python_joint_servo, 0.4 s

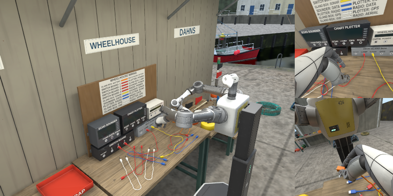R joints 91 23 -99 80 -39 104 108, 399 -33 221, -31 -67 -67, -91 42 0, 2, tips 16 38 134, 17 62 135, 7 49 67, -11 46 60. L joints 103 109 -110 131 -116 41 -90, 490 357 252, 18 -38 -91, -90 -43 1, 16, tips 15 -28 134, 16 -74 136, 6 -47 80, -11 -43 71. Torso joints 784. Base. Camera -483 1583 1168, 63 -68 -38, -74 -67 -3
right.servo_j([1.584, 0.408, -1.736, 1.390, -0.679, 1.807, 1.888])
right.gripper.move(0.002)
right.move_thumb(0.016, 0.038, 0.134)
right.move_index(0.017, 0.062, 0.135)
right.move_middle(0.007, 0.049, 0.067)
right.move_ring(-0.011, 0.046, 0.060)
left.servo_j([1.791, 1.905, -1.922, 2.280, -2.026, 0.712, -1.564])
left.gripper.move(0.016)
left.move_thumb(0.015, -0.028, 0.134)
left.move_index(0.016, -0.074, 0.136)
left.move_middle(0.006, -0.047, 0.080)
left.move_ring(-0.011, -0.043, 0.071)
torso.move(0.784)
base.move(0.000, 0.000, 0.000)

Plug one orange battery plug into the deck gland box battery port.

right.servo_j([1.876, 0.336, -1.944, 1.422, -0.776, 1.945, 1.392])
right.gripper.move(0.000)
right.move_thumb(0.023, 0.074, 0.115)
right.move_index(0.025, 0.025, 0.114)
right.move_middle(0.007, 0.049, 0.068)
left.servo_j([1.792, 1.907, -1.921, 2.280, -2.022, 0.713, -1.568])
left.move_index(0.016, -0.074, 0.135)
